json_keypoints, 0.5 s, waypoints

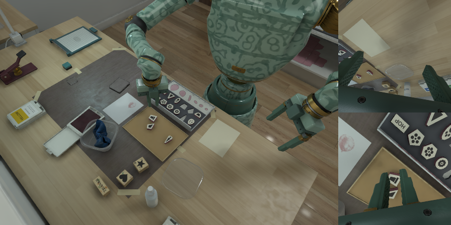R 474 -244 71, 1 0 -100, -62 78 0, 18. L 467 196 177, 21 -36 -91, 86 50 0, 100. Base. Camera 951 60 753, -54 -26 -80, -46 89 2
{"right": {"points": [472.9, -244.4, 191.5, 485.4, -259.0, 71.5, 461.7, -229.3, 71.4]}, "left": {"points": [441.6, 238.7, 286.5, 518.6, 226.2, 177.3, 414.6, 165.8, 177.1]}, "base": [0.0, 0.0, 0.000]}

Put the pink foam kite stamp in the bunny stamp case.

{"right": {"points": [537.5, -222.3, 179.0, 541.0, -241.3, 59.0, 537.3, -203.4, 58.9]}, "left": {"points": [441.8, 238.9, 286.2, 518.8, 226.3, 177.0, 414.8, 165.9, 176.9]}, "base": [0.0, -0.1, 0.000]}
